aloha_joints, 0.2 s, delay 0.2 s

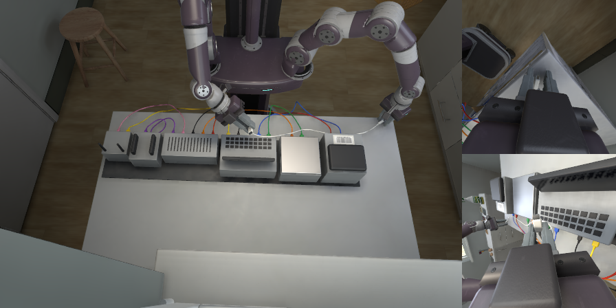R joints -6 -6 27 122 77 44 -65, 377 -1 174, 23 71 -67, 26 -71 -66, 15. L joints 64 30 18 97 0 35 62, 240 552 16, 1 0 -100, 81 59 0, 23. Torso joints 620. Base. Camera 914 -23 1139, -41 -4 -91, -4 100 -2
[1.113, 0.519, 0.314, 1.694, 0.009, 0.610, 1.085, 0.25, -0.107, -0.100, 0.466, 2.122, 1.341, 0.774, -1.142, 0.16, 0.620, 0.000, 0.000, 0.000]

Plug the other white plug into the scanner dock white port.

[1.113, 0.511, 0.309, 1.697, 0.008, 0.624, 1.081, 0.01, -0.121, -0.102, 0.456, 2.131, 1.318, 0.753, -1.112, 0.00, 0.620, 0.000, 0.000, 0.000]
